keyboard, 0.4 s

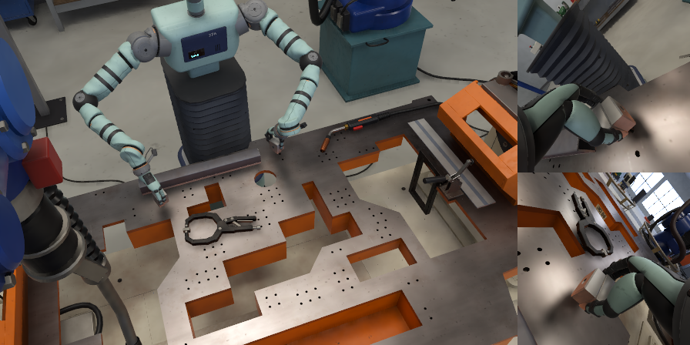R -467 1368 1114, 0 100 0, 58 0 -81, 42, tips 13 12 105, 20 66 105, 3 67 105. L -14 1379 1383, 0 100 0, 66 0 -75, 42, tips 13 -11 104, 16 -66 105, 3 -66 105. Base. Camera 1435, -5 75 66, 100 6 0

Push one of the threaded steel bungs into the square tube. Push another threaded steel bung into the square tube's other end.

R> a18 r32 w10 e3 x15 L> a5 r5 s5 q31 x15
